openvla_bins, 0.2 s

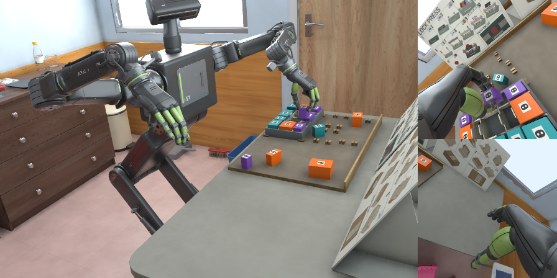R -105 -15 1051, 10 91 41, 79 18 -58, 96, tips 15 -12 123, 21 106 124, 4 106 125, -13 107 122, -28 104 102. L 347 -118 1513, 10 91 41, -85 -14 50, 25, tips 15 -27 124, 23 -67 125, 6 -67 125, -10 -43 56, -22 -41 51. Camera 658, -10 -91 -41

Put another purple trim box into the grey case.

128 128 128 128 128 128 255 128 128 128 128 128 128 128 128 128 128 128 128 128 128 128 127 130 129 129 129 131 27 128 128 128 128 128 128 128 128 128 128 128 128 128 128 128
